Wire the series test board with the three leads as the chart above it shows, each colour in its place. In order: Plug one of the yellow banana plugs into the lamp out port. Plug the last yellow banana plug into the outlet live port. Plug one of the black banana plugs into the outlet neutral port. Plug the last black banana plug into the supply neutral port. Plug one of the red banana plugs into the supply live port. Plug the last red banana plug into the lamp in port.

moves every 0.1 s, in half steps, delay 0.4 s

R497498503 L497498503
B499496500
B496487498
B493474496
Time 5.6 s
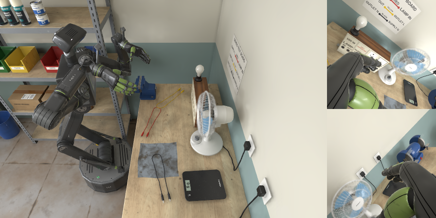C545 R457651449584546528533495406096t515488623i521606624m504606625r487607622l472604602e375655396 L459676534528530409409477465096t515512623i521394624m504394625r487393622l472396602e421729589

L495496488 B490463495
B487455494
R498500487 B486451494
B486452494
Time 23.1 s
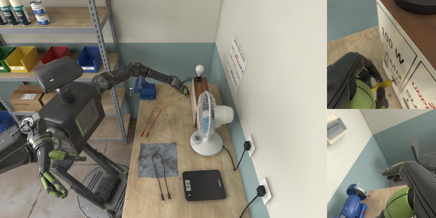C545 R424651329586546480480495402096t515488623i521606624m504606625r487607622l472604602e327655325 L542770551545587478489481402000t516463605i518443608m506455562r490457556l478458551e445705553

L526496488
L513496490
L504496493
L497498495
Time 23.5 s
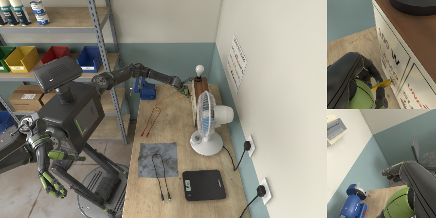C545 R423651329587546480480495402096t515488623i521606624m504606625r487607622l472604602e327655325 L544769550545587478489481402000t515463605i518442608m506455562r490457556l478458551e447706551

L491498498
L491498498
hold
hold
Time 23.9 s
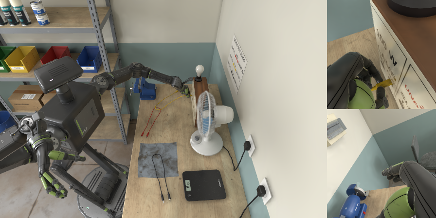C545 R424651329586546480480495402096t515488623i521606624m504606625r487607622l472604602e327655325 L544769550545587478489481402000t516463605i518443608m506455562r490457556l478458551e447706551

L498496499t502483490i504519488
L500496497t500494497i501507497
L500496497t500501500i500499500
hold
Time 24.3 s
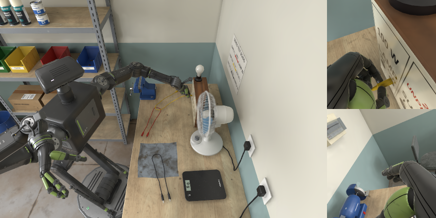C545 R424651328586546480480495402096t515488623i521606624m504606625r487607622l472604602e327655325 L543770550545586477488481403000t518463605i518443608m506455562r490457556l478458551e446706552

L496488499t501503501i500498500
L490476499t501500500i500500499
L480460501t500506501i499493499m500501502r500501501l500501501
L469450500i499493499m500501505r500500503
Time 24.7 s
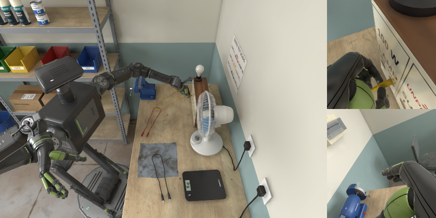C545 R424651328586546480480495402096t515488623i521606624m504606625r487607622l472604602e327655325 L543769550545586477488481403001t517464606i518441609m506455562r490457556l478458551e446706552

L458452503501494498500i499495499m500501506r500501504l501502505
L451464511503486500500t500502500m500500506r500501503l500501504
L446476523506476500500m500500506r500502506
L444488534507470501500m500501505l501502503
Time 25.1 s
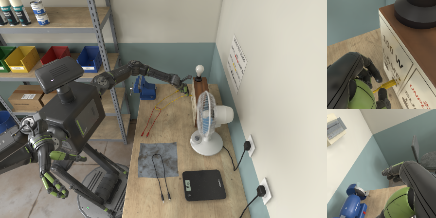C545 R424651328586546480480495402096t515488623i521606624m504606625r487607622l472604602e327655325 L541764550545586477488481403007t518468606i518437608m506455563r490457557l478459551e444703554

L448502545509466502500r500501505l501501503
L454516550509464502500m500500502r500500502
L463528552509464502500r500500501
L471534552509464502500l500500501
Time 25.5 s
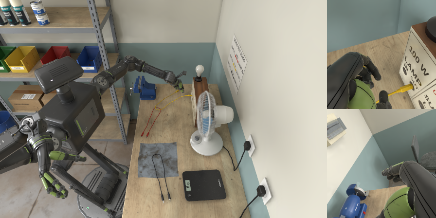C545 R424651328586546480480495402096t515488623i521606624m504606625r487607622l472604602e327655325 L529757555548587488504485401011t518471606i517434607m506456572r490459563l478461556e436696560

L478544550509464502500l500500501
L485548545510464503500
L491546535509466505500
L498542524507468504500e536534470
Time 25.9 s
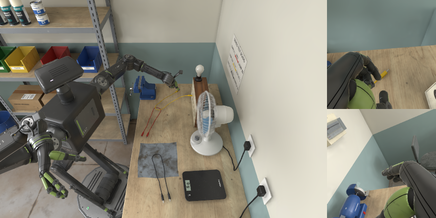C545 R424651328586546480480495402096t515488623i521606624m504606625r487607622l472604602e327655325 L521761566548587505527491404011t518471606i517434607m506456574r490460566l479461558e435696561

L501532514506476502500
L503520505503484503500
L499510502502490501500
L498500499
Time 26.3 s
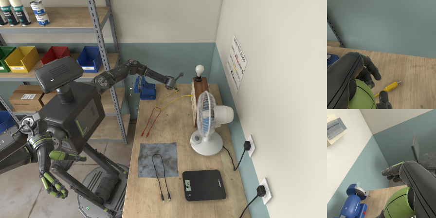C545 R424651328586546480480495402096t515488623i521606624m504606625r487607622l472604602e327655325 L518772576543588523551497414011t518472606i517434607m506456574r490460566l478461559e440703557

hold
hold
L508512507500502500500
L514528515502504501500
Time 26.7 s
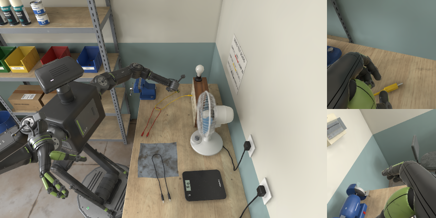C545 R424651328586546480480495402096t515488623i521606624m504606625r487607622l472604602e327655325 L519776578539588529560500420011t518472606i517434607m506456574r490460566l478461559e445708552

L511530509
L502522501500502500500
L498514499
L498510499
L498504499
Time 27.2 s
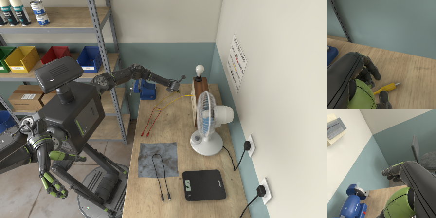C545 R424651328586546480480495402096t515488623i521606624m504606625r487607622l472604602e327655325 L520779580539588529559500419011t518472606i517434607m506456574r490460566l478461559e447710550

hold
Lt499495500i500504501
hold
Li500504500
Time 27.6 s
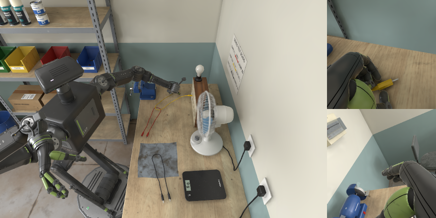C545 R424651328586546480480495402096t515488623i521606624m504606625r487607622l472604602e327655325 L521783580539588529559500419011t518472606i517434607m506456574r490460566l478461559e448712549

Lt500498500i501505500
Li501505500
Lt500499500
Lt500498500i500505500
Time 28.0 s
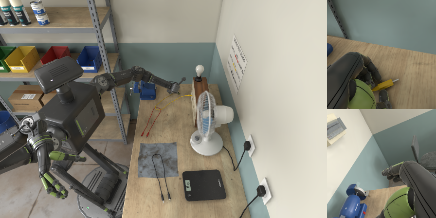C545 R424651328586546480480495402096t515488623i521606624m504606625r487607622l472604602e327655325 L521783580539588529559501419007t518468606i518436608m506456574r490460566l478461559e448712549

Lt500501500i500501500
Lt500497498i500504498m500500498r500500498l501499499
Lt500493496i501506496m500500497r500500497l501500497
Lt500492496i501507496m500500497
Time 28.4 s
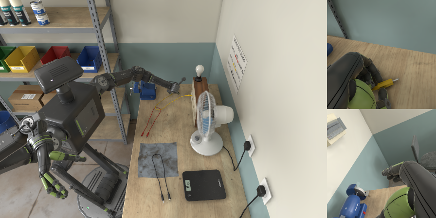C545 R424651328586546480480495402096t515488623i521606624m504606625r487607622l472604602e327655325 L521783580539588529559500419002t518466606i519441608m506456574r490460566l478461559e448712549

Lt501491497i502508497m500500497r500500497l501500497
Lt501492497m500500497r500500497
Li501508497m500500497l501499498
Lm500500497r500500497l500500498
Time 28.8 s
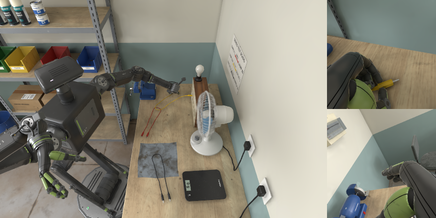C545 R424651328586546480480495402096t515488623i521606624m504606625r487607622l472604602e327655325 L521783580539588529559500419001t518466605i519443607m506456572r490460564l479461558e448712549

Lm500500497l500500498
L498492499
L498484499m500500497r500499498l500499498
L500474500t501493497i501507497m500500497
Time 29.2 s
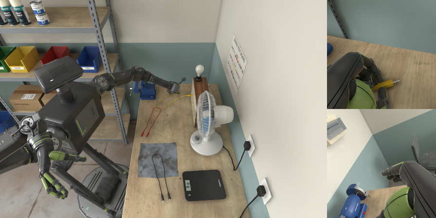C545 R424651328586546480480495402096t515488623i521606624m504606625r487607622l472604602e327655325 L521783580539588529559500419000t518465605i520443607m506456569r490460561l479461555e448712549

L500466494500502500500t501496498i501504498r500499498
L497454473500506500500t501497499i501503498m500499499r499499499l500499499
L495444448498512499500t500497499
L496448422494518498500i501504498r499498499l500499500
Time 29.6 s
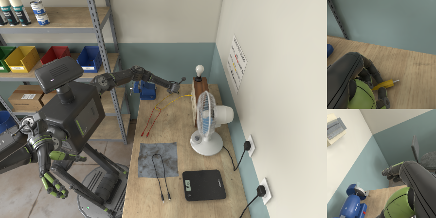C545 R424651328586546480480495402096t515488623i521606624m504606625r487607622l472604602e327655325 L521782580539588529558501419000t518465606i519443608m507456565r490460558l479460553e447711549

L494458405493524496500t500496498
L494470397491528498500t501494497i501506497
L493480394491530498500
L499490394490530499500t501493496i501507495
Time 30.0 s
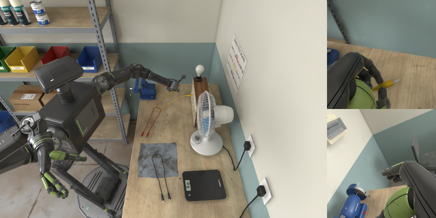C545 R424651328586546480480495402096t515488623i521606624m504606625r487607622l472604602e327655325 L520773574540588526555500416001t518465606i519443608m507455563r490459557l478459551e445707553

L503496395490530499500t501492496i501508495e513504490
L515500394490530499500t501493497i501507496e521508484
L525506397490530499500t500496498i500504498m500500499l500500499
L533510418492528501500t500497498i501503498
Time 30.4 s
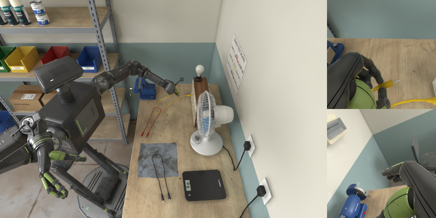C545 R424651328586546480480495402096t515488623i521606624m504606625r487607622l472604602e327655325 L519766552546588512537493407001t518465606i519443608m507455563r489457556l478458551e442704555

L542512441492526501500m500500501l501500500
L540510469494520500500m500500501l501500501
L532508488494514500500i500504498
L517502496t501496498i501505497
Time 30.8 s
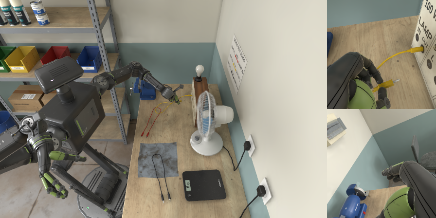C545 R424651328586546480480495402096t515488623i521606624m504606625r487607622l472604602e327655325 L522767529547588495515487402001t518465606i518443608m507455563r489457556l478458551e446706552

Lt500497499i500503498
hold
Lt500497499
Lt501496499i501504499
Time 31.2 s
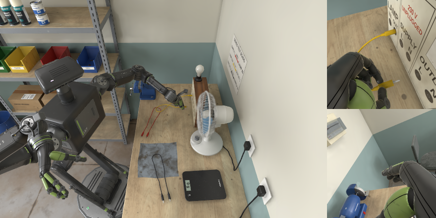C545 R424651328586546480480495402096t515488623i521606624m504606625r487607622l472604602e327655325 L530770520544588484500482402001t518465606i519443607m507455563r489457556l478458551e450709548

hold
L499500502
hold
hold
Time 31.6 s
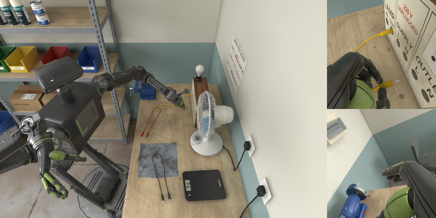C545 R424651328586546480480495402096t515488623i521606624m504606625r487607622l472604602e327655325 L531770520545588483500481402001t518465606i519443607m507455563r489457556l478458551e450709548

hold
L507496501500502503500
L518496500500502506500
L524496500500500506500
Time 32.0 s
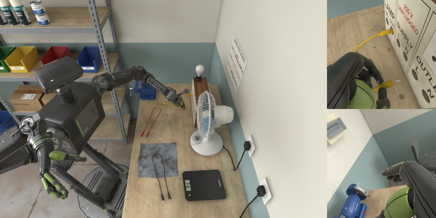C545 R424651328586546480480495402096t515488623i521606624m504606625r487607622l472604602e327655325 L531770520545588483500481402001t518465606i519443608m507455563r489457556l478458551e450709548

L523496498500500506500
L517496499
L511496499
L508496499
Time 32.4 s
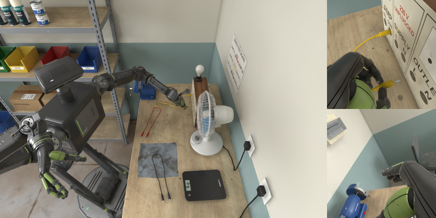C545 R424651328586546480480495402096t515488623i521606624m504606625r487607622l472604602e327655325 L533770520543589483499481402001t518465606i519443608m507455563r489457556l478458551e452710546

L506498500
L506498500
L506496500
L506496500
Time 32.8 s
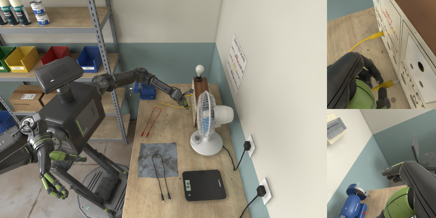C545 R424651328586546480480495402096t515488623i521606624m504606625r487607622l472604602e327655325 L537770520540590483500482402001t518465606i519443608m507455563r489457556l478458551e454711543

L504496501
L503496500
Li501505497
Lt501495498i501506497
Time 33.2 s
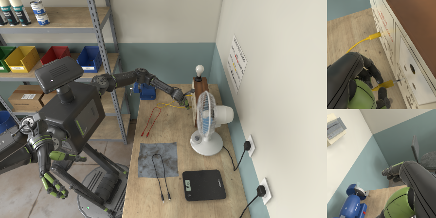C545 R424651328586546480480495402096t515488623i521606624m504606625r487607622l472604602e327655325 L539769520540590483500482402001t518465606i519443608m507455563r489457556l478458551e455711542

Lt501494497i501507496
Lt501491495i501509494
L503498497t502484491i503516490m500500501r500501501
L503498497t503479487i504519486
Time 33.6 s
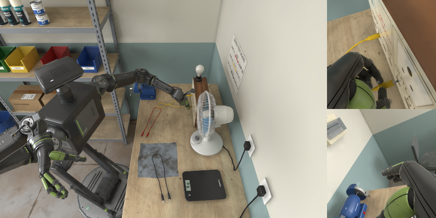C545 R424651328586546480480495402096t515488623i521606624m504606625r487607622l472604602e327655325 L539769520540590483500482402001t518465606i519443608m507455563r489457556l478458551e456711542

L504496498t503477486i505521484m500500499r501500500
L506496500t504476484i506522482m500500499r500499499
L507498498
L507498498l500500499
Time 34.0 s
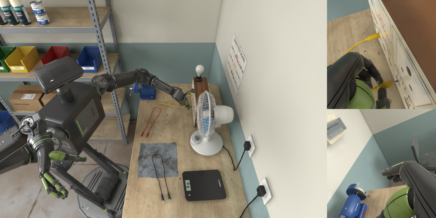C545 R424651328586546480480495402096t515488623i521606624m504606625r487607622l472604602e327655325 L540769519540590483500482402001t517465606i518443608m507455564r490457557l478458551e456711541

L510498498
L511496496
L514496496
L517496496
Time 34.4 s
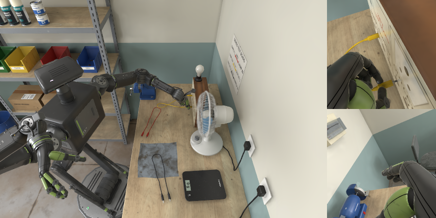C545 R424651328586546480480495402096t515488623i521606624m504606625r487607622l472604602e327655325 L540769519540590483500482402000t518464606i518443608m507455563r490457557l478458551e456711541

L520494496
L522494495
L522496495
L517496496500502497500t505478485
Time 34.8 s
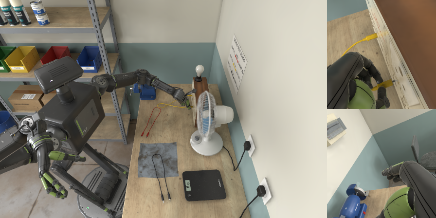C545 R424651328586546480480495402096t515488623i521606624m504606625r487607622l472604602e327655325 L541769519540590483500482402000t517464606i518443608m507455563r490457556l478458551e457712540

L510496498
L501496498
L496498502
L492498501
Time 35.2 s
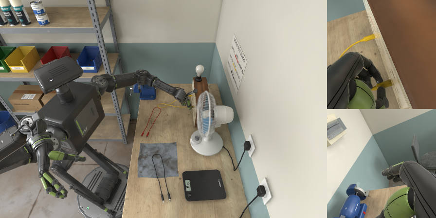C545 R424651328587546480480495402096t515488623i521606624m504606625r487607622l472604602e327655325 L543769519540590484500482402000t516463606i518443608m507455563r490457556l478458551e458712538

L493496502
L494496500e502492501
Lt502481487i504519486m500500499r500500499
Lt502482488i504519487
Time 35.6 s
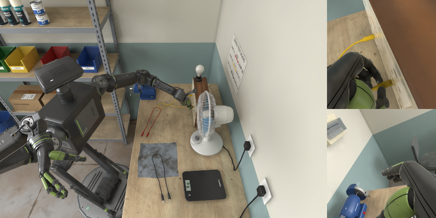C545 R424651328586546480480495402096t515488623i521606624m504606625r487607622l472604602e327655325 L542769519541590483499482402000t517463606i518443608m507455563r490457556l478458551e457712540

Lt501485491i503516490
L497498500t500495497i501506497m500500501r500500501
L498498499500502500500t500501500i499499500m500500501
Lt500503500i499497500
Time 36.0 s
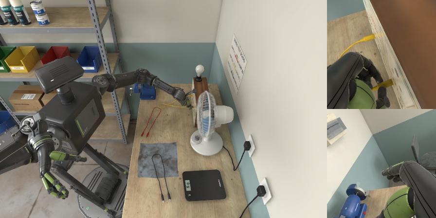C545 R425651328586546480480495402096t515488623i521606624m504606625r487607622l472604602e327655325 L542769519540590483499482402000t518464606i518443608m507455563r490457556l478458551e457711540

L498496499t500501500i499499500
L496488499t500502500i500498500
L492476501t500506500i499493499m500500501l500500501
L480460501i499492499m500501505r500501502l501503503
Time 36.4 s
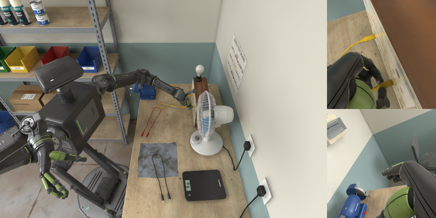C545 R424651328586546480480495402096t515488623i521606624m504606625r487607622l472604602e327655325 L542769519540590483499482402000t518464606i519443609m507455563r490457556l478458551e457711540

L467452498i500495499m500502507r500503504l500501504
L453452481501504498500i500499500m500501507r500501503l501502504
L444460457501510498500m500500506r500501506l501500505
L444472433503518500500
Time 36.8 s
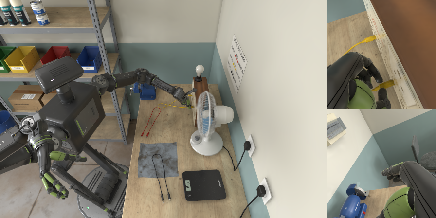C545 R424651328586546480480495402096t515488623i521606624m504606625r487607622l472604602e327655325 L541767519540590483498482402005t518467606i518439608m507455563r490457557l478458551e457710541

L448480413503522500500r500501505l500500504
L453488401504526498500m500500501r500500502l500500502e515502486
L460494400503526497500
L463498399503526497500
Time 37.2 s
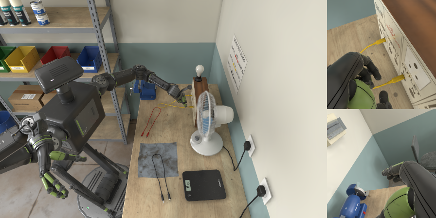C545 R424651328586546480480495402096t515488623i521606624m504606625r487607622l472604602e327655325 L532758515540590482495482402011t518472606i518434608m507457572r490459561l479461556e453707546

L462502396503528500500
L465502399503528500500
L467502398503528497500
L470506397503526497500e532520448
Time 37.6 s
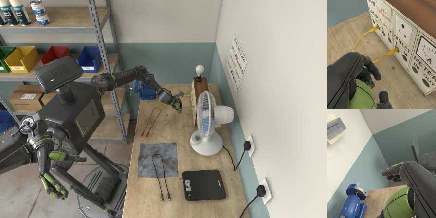C545 R424651328586546480480495402096t515488623i521606624m504606625r487607622l472604602e327655325 L521755492538589476474485404011t518472606i518434608m507457574r490459566l479461559e457709542

L470508397503526497500e532518441
L472506397501528496500e529518435
L471508396501528496500e526520433
L472508397501526496500e523520430
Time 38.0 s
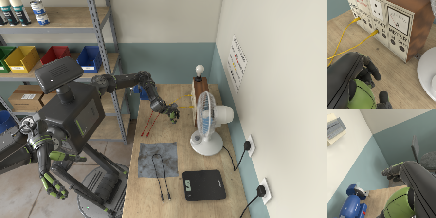C545 R424651328586546480480495402096t515488623i521606624m504606625r487607622l472604602e327655325 L513756469534590471455488412011t518472606i518434608m507457574r490459566l479461559e463714531

L472510397501528498500e520516428
L472510397500528497500e517514428
L474512398501526496500e514512428
L474514398501526496500e510512424
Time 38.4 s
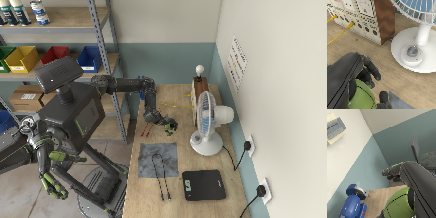C545 R424651328586546480480495402096t515488623i521606624m504606625r487607622l472604602e327655325 L508757449530589466439491421011t518472606i518434608m507457574r490459566l479461559e468717520

L474514398501528496500e504510427
L474516398498528496500e502510428
L475516400498526496500e499508428
L478518400498526496500e494506427
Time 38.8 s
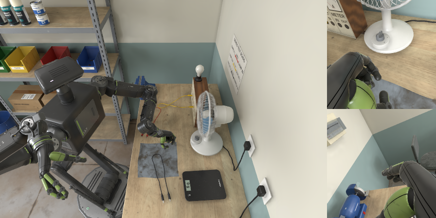C545 R424651328586546480480495402096t515488623i521606624m504606625r487607622l472604602e327655325 L501760426525589462424493435011t518472606i518434608m507457574r490459566l479461559e472720503

L478518400498528496500e490504428
L480524401501528496500e486506430
L480526404498528496500e483508430
L482528416498526496500e481508442
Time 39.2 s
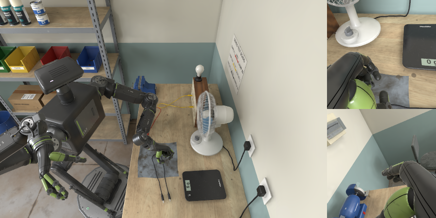C545 R424651328586546480480496402096t515488623i521606624m504606625r487607622l472604602e327655325 L496764403519589458413496451011t518472606i518434608m507457574r490459566l479461559e472722487

L488528434498522496500e482506456
L492526457498518499500
L497522476498512499500
L501512493498506499500
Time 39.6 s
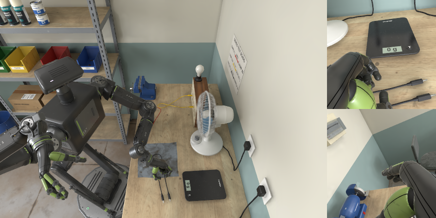C545 R424651328586546480480495402096t515488623i521606624m504606625r487607622l472604602e327655325 L491770380512588454404498471011t518472606i518434608m507457574r490459566l479461559e469723471

hold
hold
L497498503
hold
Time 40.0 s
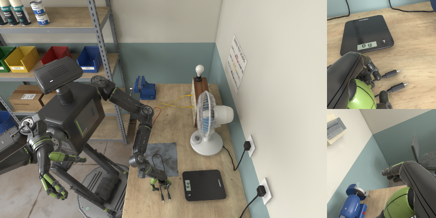C545 R424651328586546480480495402096t515488623i521606624m504606625r487607622l472604602e327654325 L489776369508588453401500484011t518472606i518434608m507457574r490459566l479461559e466725464

hold
hold
L499498504
hold
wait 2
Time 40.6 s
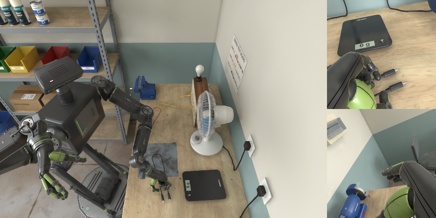C545 R424651328586546480480495402096t515488623i521606624m504606625r487607622l472604602e327654325 L489776369507588452401500485011t518472606i518434608m507457574r490459566l479461559e466725464

L501504490
L501510480
L501514474
L503512479498502499500
L500512487
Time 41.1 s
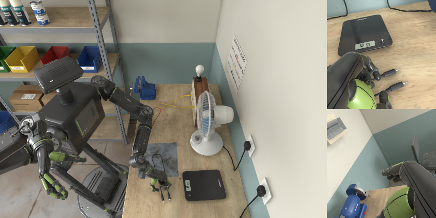C545 R424651328586546480480495402096t515488623i521606624m504606625r487607622l472604602e327654325 L489776369507588452401500485011t518472606i518434608m507457574r490459566l479461559e466725464

L497510497
L493506502
L490502502
L489502501
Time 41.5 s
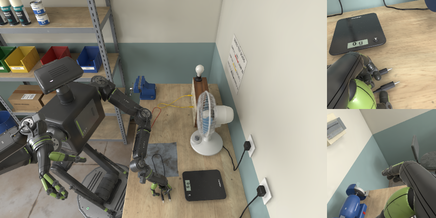C545 R424651328586546480480496402096t515488623i521606624m504606625r487607622l472604602e327654325 L490780364507588452401500486011t518472606i518434608m507457574r490459566l479461559e463726459

L489504501
L492508501
L496512502
hold
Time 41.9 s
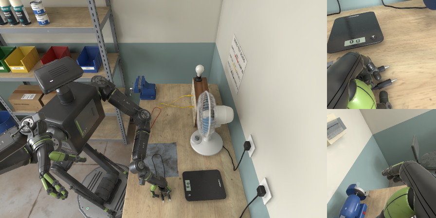C545 R424651328586546480480495402096t515488623i521606624m504606625r487607622l472604602e327654326 L488781363507587452401501486011t518472606i518434608m507457574r490459566l479461559e462727459

hold
Lt499495500i500505500
hold
hold
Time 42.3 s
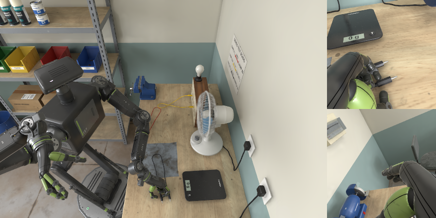C545 R424651328586546480480495402096t515488623i521606624m504606625r487607622l472604602e327654325 L487783363507587452401501486011t518472606i518434608m507457574r490459566l479461559e461729458

Li501505500
hold
Lt500499501i501505501
Lt500498500i499500500
